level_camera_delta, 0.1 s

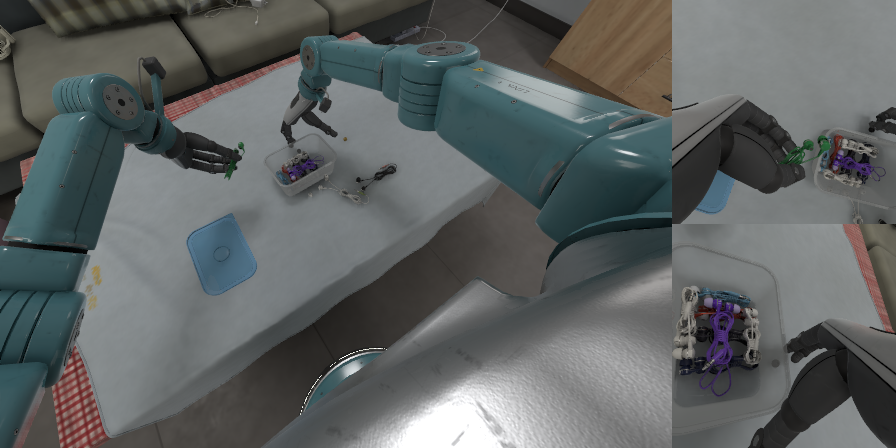R -75 517 517, 28 96 -3, -95 28 9, 96, tips 14 -27 116, 21 105 125, 4 101 125. L -223 412 352, 77 60 22, 63 -76 -14, 12, tips 16 -31 124, 22 -60 125, 5 -56 125. Camera 566, 0 90 44, 100 0 0

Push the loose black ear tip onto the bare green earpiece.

R499505500500500500500t500499499i500498501m500500500 L500500500500500500488t503481494i499514494m499503499
